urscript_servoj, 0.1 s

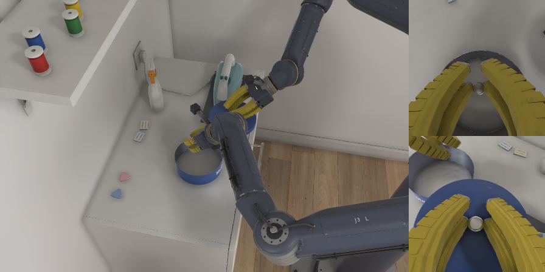R joints 92 44 -127 117 14 -46 -68, 644 -160 141, 72 40 -57, 48 -88 0, 19. L joints 67 17 -80 84 -159 72 25, 746 -28 118, 56 -28 -78, -46 -89 -1, 13. Camera 516 709 1105, 15 -61 -78, -97 -23 -1
servoj([1.6041, 0.7686, -2.2096, 2.0353, 0.2361, -0.8062, -1.1886]) # right
rq_move(210) # right
servoj([1.1686, 0.3006, -1.3908, 1.4735, -2.7665, 1.2552, 0.4290]) # left
rq_move(226) # left

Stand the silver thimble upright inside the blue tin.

rq_move(218) # right
servoj([1.1597, 0.2983, -1.3910, 1.4660, -2.7711, 1.2465, 0.4304]) # left
rq_move(232) # left
